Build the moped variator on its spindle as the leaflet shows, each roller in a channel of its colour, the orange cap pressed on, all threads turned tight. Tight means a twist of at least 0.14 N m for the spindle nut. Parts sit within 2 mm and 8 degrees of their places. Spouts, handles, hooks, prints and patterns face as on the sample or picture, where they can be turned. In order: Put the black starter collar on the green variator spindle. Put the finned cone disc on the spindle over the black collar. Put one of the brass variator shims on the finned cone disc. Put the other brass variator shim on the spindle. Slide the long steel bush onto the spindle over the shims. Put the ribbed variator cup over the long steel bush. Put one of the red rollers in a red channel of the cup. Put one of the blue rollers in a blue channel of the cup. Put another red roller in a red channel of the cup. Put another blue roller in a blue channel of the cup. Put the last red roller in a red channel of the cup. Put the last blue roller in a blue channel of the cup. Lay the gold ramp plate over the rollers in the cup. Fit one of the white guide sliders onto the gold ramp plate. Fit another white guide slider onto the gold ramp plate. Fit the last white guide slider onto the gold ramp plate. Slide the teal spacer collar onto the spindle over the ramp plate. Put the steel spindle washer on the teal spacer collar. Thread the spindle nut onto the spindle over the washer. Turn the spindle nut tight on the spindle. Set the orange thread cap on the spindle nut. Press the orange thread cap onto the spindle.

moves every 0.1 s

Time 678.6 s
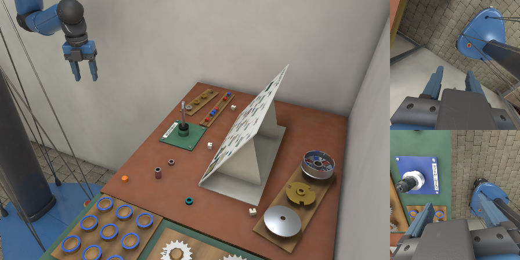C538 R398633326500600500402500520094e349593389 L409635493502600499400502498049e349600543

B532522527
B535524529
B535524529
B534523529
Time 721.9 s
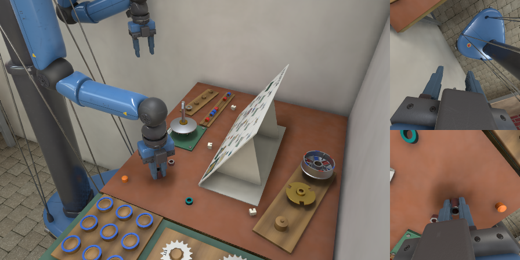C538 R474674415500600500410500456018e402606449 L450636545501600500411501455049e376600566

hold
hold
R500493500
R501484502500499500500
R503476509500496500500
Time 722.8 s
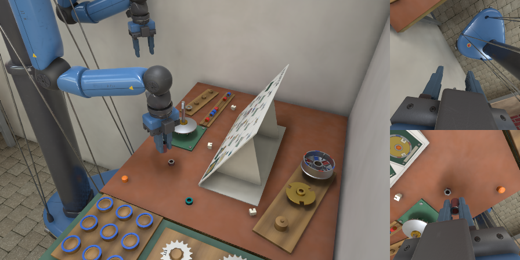C538 R479656429502600499422501438018e401606449 L450636545501600500411501455049e376600566

R514471539501483498500
R514471539501482499500
R514471539500482499500
R514473539500483498500
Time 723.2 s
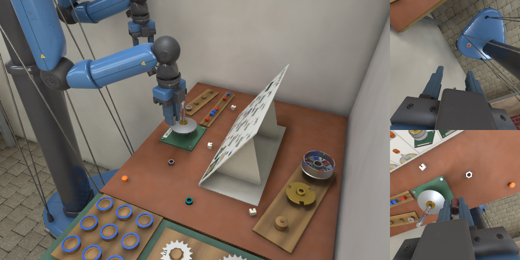C538 R485643446505600500441503419018e404606449 L450636545501600500411501455049e376600566

R514474539500483498500
R513479539500483497500
R512485537500484497500
R509493528500487499500
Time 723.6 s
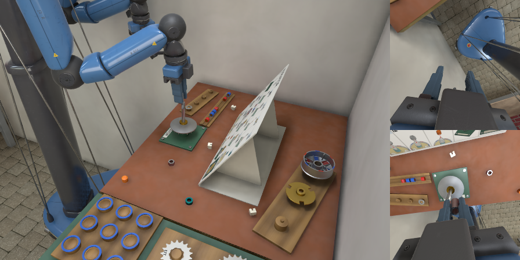C538 R491635463508600501463504407018e411606450 L450636545501600500411501455049e376600566

R505500518500492500500
R503502509
R501501502500499500500
hold
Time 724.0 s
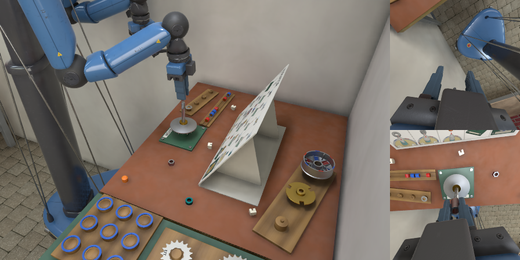C538 R492636466508600501468503405018e414606451 L450636545501600500411501455049e376600566

hold
hold
hold
R500501500500500501500
R500503499
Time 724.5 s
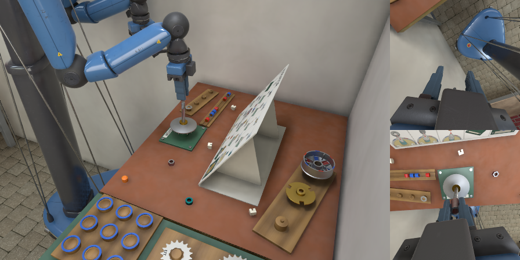C538 R492636466507600501468503405018e414606451 L450636545501600500411501455049e376600566

R500504499500500502500
R500505500500500502500
R500506500500500502500
R500507500499500503500
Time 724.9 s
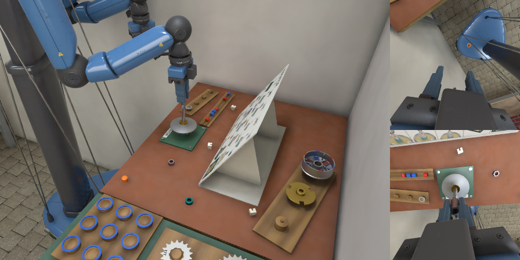C538 R492639466504600501467502405018e415606451 L450636545501600500411501455049e376600566

R501510501499500503500
R501512501500500503500
R500511500500500502500
R500508500
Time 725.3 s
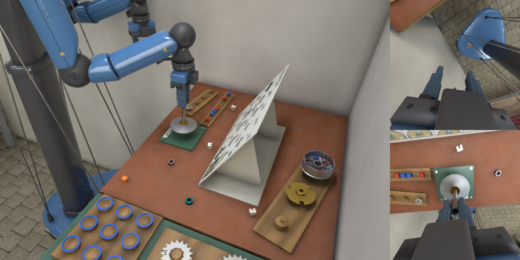C538 R492644466500600500467500405018e416605452 L450636545501600500411501455049e376600566

R500506500
R500505500
R500504500
hold
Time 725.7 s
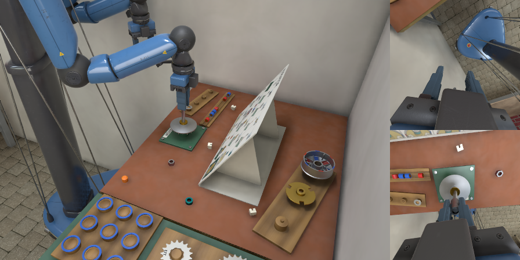C538 R492646466500600500467500405018e415605452 L450636545501600500411501455049e376600566

hold
hold
R500505500
R500512500
R500519500
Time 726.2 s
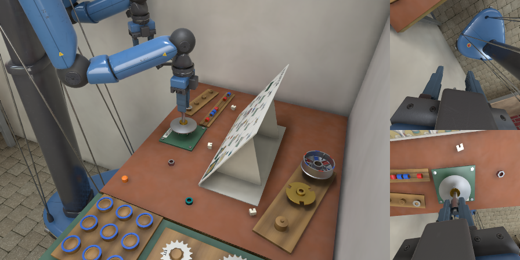C538 R492648466500600500467500405018e415605452 L450636545502600500411501455049e376600566

R500523500
R500519500
R500514500
R500509500
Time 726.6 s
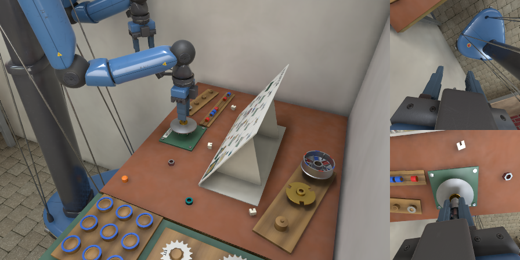C538 R492657466500600500467500405018e413606451 L450636545501600500411501455049e376600566

R500506500
hold
hold
R500501500500500500513
hold
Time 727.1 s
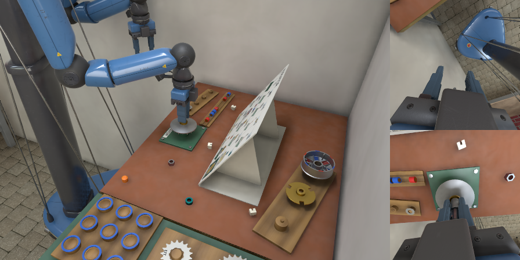C538 R492659466500600500467500405018e413606451 L450636545502600500411501455049e376600566

hold
hold
hold
hold
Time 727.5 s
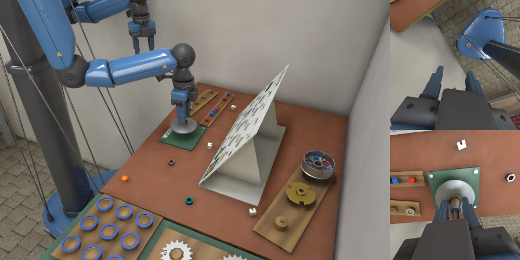C538 R492659466500600500467500405031e413606451 L450636545501600500411501455049e376600566

R500498500
R500492500500500499500
R501483500
R501470501500500497500
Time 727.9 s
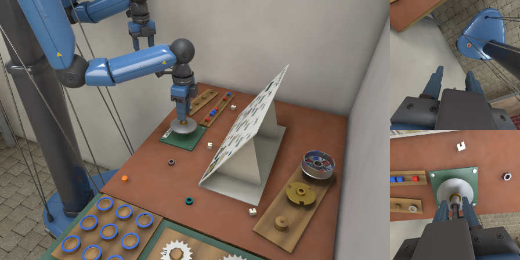C538 R492653466502600500467501405031e413606451 L450636545501600500411501455049e376600566

R502459500501500496500
R504455496501499495500
R509455490500497494496
R517462481499494493500
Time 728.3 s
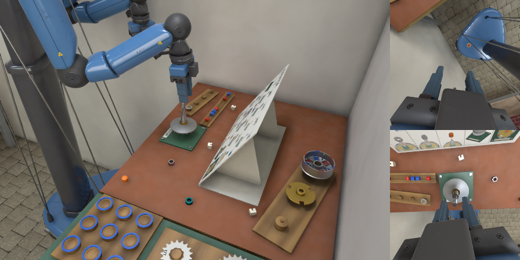C538 R495634463511599501471504404031e415605451 L450636545502600500411501455049e376600566

R526469471498492493500
R529473467497491493500
R530474466496490492497
R529474467496490493500
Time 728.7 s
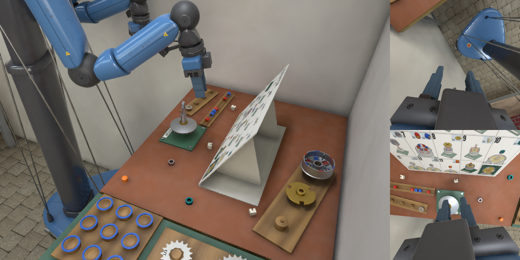C538 R508622449522598499486502401024e424604449 L451636545501600500411501455049e376600566

R528474467495491494500
R528474467495491494500
R528474467495491494500
R527474468496491495500
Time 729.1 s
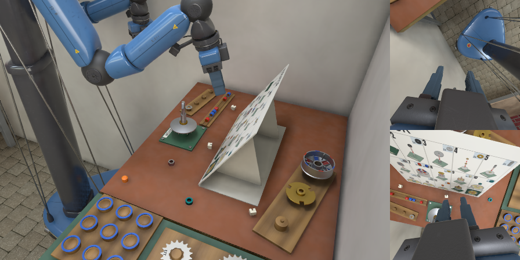C538 R520610434530595496500496400024e435600445 L450636545502600500411501455049e376600566

R525476471496492497500
R519482478496494498500
R511489486498496498500
R505495493499498499500
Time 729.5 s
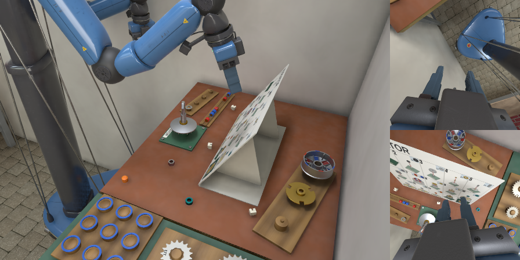C538 R528603425533594495508492401024e444596441 L451636545501600500411501455049e376600566

hold
R499499501
hold
hold
hold
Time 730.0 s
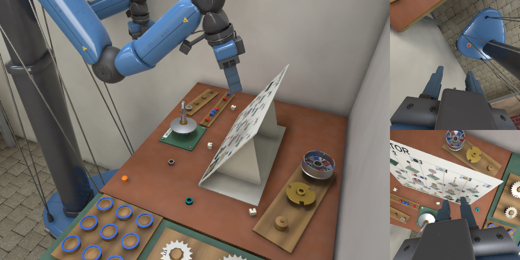C538 R527603425534594495508492401024e444595441 L450636545501600500411501455049e376600566

B502499503
B507495510
B515489520
B524484530
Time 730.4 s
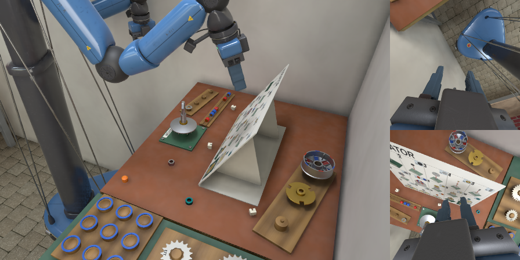C538 R532602428534594496511491401024e449595440 L451635545502600500412501453049e377600563

B530480538
B533478542
B533478542
B532480540
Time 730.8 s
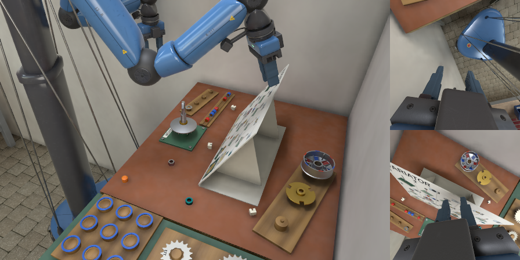C538 R556604436534594500524492403024e471595439 L461636542501600500419501442049e383600552

B528483536
B521487529
B513491519
B505496508
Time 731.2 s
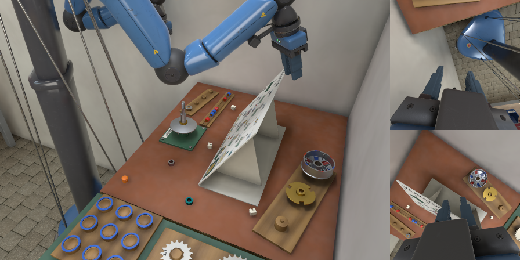C538 R571604445533594503532492406024e486595440 L467636543501600500424501435049e389600544

hold
hold
hold
hold
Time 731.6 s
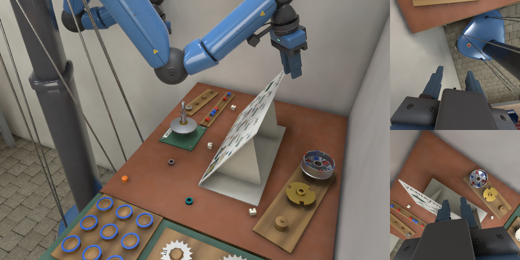C538 R569603445534594503532492406024e486595440 L465635543502600500424501435049e389600544

hold
hold
hold
hold
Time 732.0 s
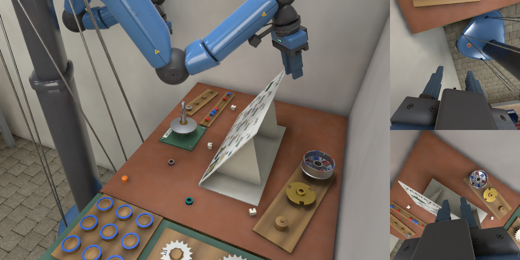C538 R571603445534594503532492406024e486595440 L466636543501600500424501435049e389600544

hold
R501506497499499501500
R505515494499497503500
R510527488498494506500
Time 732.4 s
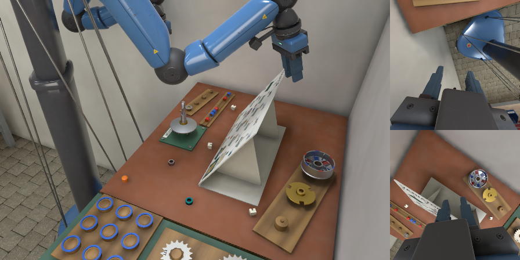C538 R571606444532595503535492407024e486595439 L466636543502600500424501435049e389600544

R515536483497492508500
R516541481497491509500
R515542480497490508500
R515543480497490508500
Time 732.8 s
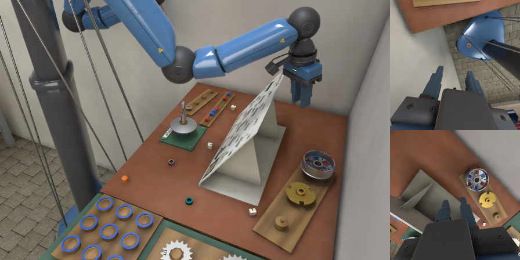C538 R578624436518598502548493413024e491592436 L466636542501600500424501435049e389600544

R515542481498490509500
R515541481498491509500
R515538482498491508500
R511528486499493506500
